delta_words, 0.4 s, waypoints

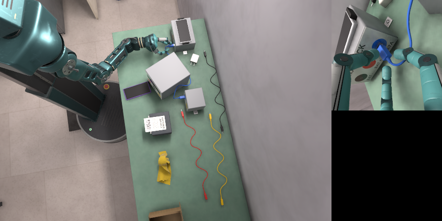R 9 1208 641, 83 55 14, -54 84 -9, 30, tips 0 -24 152, 20 12 152, -20 12 152. Base. Camera 1253, 0 98 19, 100 0 0

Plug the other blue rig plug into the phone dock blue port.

R left 2 up 1 tipaway 0 close 9t500505500i496498500m504498500 B500500500
